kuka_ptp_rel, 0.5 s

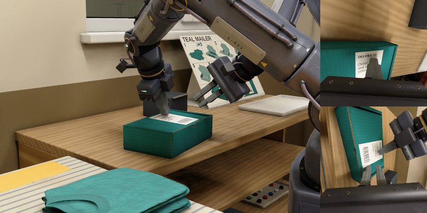R joints -8 37 40 129 -110 65 32, 447 -23 119, 77 1 -63, 63 0 77, 12. L joints 3 50 28 79 -17 53 26, 546 -1 83, 0 -47 -88, 1 -88 47, 0. Torso joints 445. Base. Camera -40 959 326, 52 -83 -20, -85 -53 1

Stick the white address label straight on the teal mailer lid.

R: PTP_REL {A1 20.81, A2 -23.76, A3 -1.40, A4 1.99, A5 12.92, A6 -27.07, A7 -25.11}
R: GRIP(40.0)
L: PTP_REL {A1 0.72, A2 -2.07, A3 -0.42, A4 7.19, A5 0.10, A6 -5.08, A7 0.86}
